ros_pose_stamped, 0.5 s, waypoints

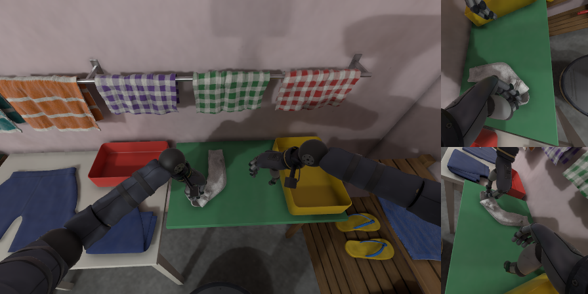R 497 -148 922, -1 0 -100, 54 84 0, 47, tips 15 16 125, 21 78 125, 4 78 125, -12 78 122, -28 81 109. L 453 105 865, -22 30 -93, -54 75 38, 0, tips 17 -47 121, 26 -57 125, 4 -53 124, -12 -49 122, -28 -51 109. Base. Head 0 50. Camera 127 0 1534, 64 0 -77, 0 -100 0
right_pose: {position: {x: 0.4969, y: -0.1483, z: 0.9225}, orientation: {x: -0.279, y: -0.960, z: 0.000, w: 0.004}}
right_gripper: {position: 0.0475}
right_thumb: {thumb_x: 0.0151, thumb_y: 0.0157, thumb_z: 0.1246}
right_index: {index_x: 0.0210, index_y: 0.0780, index_z: 0.1252}
right_middle: {middle_x: 0.0039, middle_y: 0.0782, middle_z: 0.1250}
right_ring: {ring_x: -0.0123, ring_y: 0.0785, ring_z: 0.1217}
right_little: {little_x: -0.0277, little_y: 0.0806, little_z: 0.1094}
left_pose: {position: {x: 0.4531, y: 0.1049, z: 0.8654}, orientation: {x: 0.302, y: -0.934, z: -0.182, w: 0.061}}
left_gripper: {position: 0.0000}
left_thumb: {thumb_x: 0.0174, thumb_y: -0.0468, thumb_z: 0.1209}
left_index: {index_x: 0.0259, index_y: -0.0567, index_z: 0.1254}
left_middle: {middle_x: 0.0045, middle_y: -0.0525, middle_z: 0.1240}
left_ring: {ring_x: -0.0123, ring_y: -0.0491, ring_z: 0.1217}
left_little: {little_x: -0.0278, little_y: -0.0513, little_z: 0.1094}
base: {forward: 0.0000, left: 0.0000, turn_left: 0.000}
head: {pan: 0.000, tilt: 0.874}

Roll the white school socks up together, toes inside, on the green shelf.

right_pose: {position: {x: 0.4971, y: -0.1485, z: 0.9223}, orientation: {x: -0.279, y: -0.960, z: 0.000, w: 0.004}}
right_thumb: {thumb_x: 0.0150, thumb_y: 0.0161, thumb_z: 0.1246}
right_index: {index_x: 0.0210, index_y: 0.0782, index_z: 0.1252}
right_middle: {middle_x: 0.0040, middle_y: 0.0789, middle_z: 0.1249}
right_ring: {ring_x: -0.0123, ring_y: 0.0794, ring_z: 0.1217}
right_little: {little_x: -0.0277, little_y: 0.0805, little_z: 0.1094}
left_pose: {position: {x: 0.4636, y: 0.0903, z: 0.8656}, orientation: {x: 0.294, y: -0.923, z: -0.238, w: 0.076}}
left_gripper: {position: 0.0005}
left_thumb: {thumb_x: 0.0192, thumb_y: -0.0714, thumb_z: 0.1069}
left_index: {index_x: 0.0195, index_y: -0.0369, index_z: 0.1163}
left_middle: {middle_x: 0.0045, middle_y: -0.0458, middle_z: 0.1202}
left_ring: {ring_x: -0.0123, ring_y: -0.0495, ring_z: 0.1217}
left_little: {little_x: -0.0278, little_y: -0.0518, little_z: 0.1094}
base: {forward: -0.0001, left: 0.0000, turn_left: 0.000}
head: {pan: 0.002, tilt: 0.874}
